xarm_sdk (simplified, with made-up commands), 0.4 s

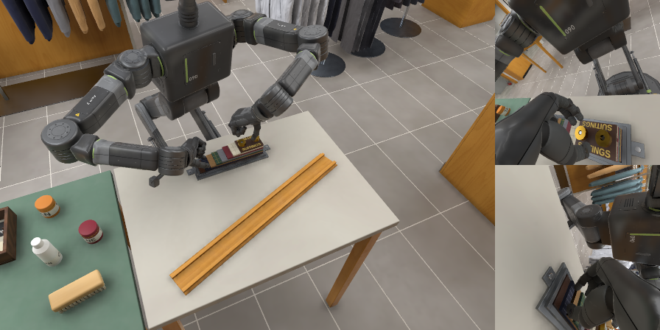R 367 -185 33, 16 60 -78, -96 27 0, 12, tips 14 28 124, 15 68 125, 6 43 73, -10 41 65, -21 40 59. L 408 -38 98, 0 1 -100, 92 39 0, 36, tips 16 -21 124, 24 -72 125, 6 -72 125, -10 -40 66, -21 -39 60. Base. Camera 1026 -527 872, -50 40 -76, 63 78 0
right.set_servo_cartesian([366.6, -184.8, 32.9, 179.9, 38.5, -105.5])
right.set_gripper_position(110)
right.move_thumb(13.9, 27.9, 124.3)
right.move_index(14.6, 67.5, 125.5)
right.move_middle(6.3, 43.1, 72.9)
right.move_ring(-9.7, 40.8, 64.6)
right.move_little(-21.2, 39.6, 58.9)
left.set_servo_cartesian([408.4, -38.2, 97.5, 179.8, -0.3, 112.7])
left.set_gripper_position(321)
left.move_thumb(15.6, -21.1, 124.3)
left.move_index(23.6, -72.4, 125.2)
left.move_middle(6.2, -72.3, 125.0)
left.move_ring(-9.5, -40.1, 65.9)
left.move_little(-21.1, -39.2, 59.6)
base.move(0.0, 0.0, 0.0)

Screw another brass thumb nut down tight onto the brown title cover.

right.set_servo_cartesian([366.4, -185.9, 28.5, 180.2, 38.0, -105.2])
right.set_gripper_position(111)
right.move_thumb(14.8, 27.4, 124.3)
right.move_index(15.0, 66.0, 124.7)
right.move_middle(6.0, 43.2, 72.4)
right.move_ring(-9.8, 40.8, 63.9)
right.move_little(-20.9, 39.6, 59.1)
left.set_servo_cartesian([413.9, -20.2, 97.5, 179.9, -0.1, 164.8])
left.set_gripper_position(320)
left.move_thumb(15.5, -21.3, 124.3)
left.move_index(23.6, -72.0, 125.1)
left.move_middle(6.5, -72.4, 124.8)
left.move_little(-20.9, -39.2, 59.7)
base.move(-0.1, 0.1, 0.0)
